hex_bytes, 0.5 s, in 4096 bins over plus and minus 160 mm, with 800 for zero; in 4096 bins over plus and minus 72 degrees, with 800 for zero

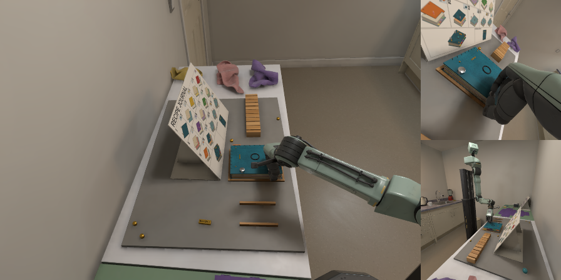R 154 773 665, 1 100 2, -2 -2 100, 4, tips 23 40 127, 24 73 127, 8 52 86, -13 48 77. Base. Camera 817, -6 67 74, 100 8 0

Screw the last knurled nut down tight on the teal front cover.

80880F7F780181B583E1B7F07388477E989E8578017FA835800801826800800800
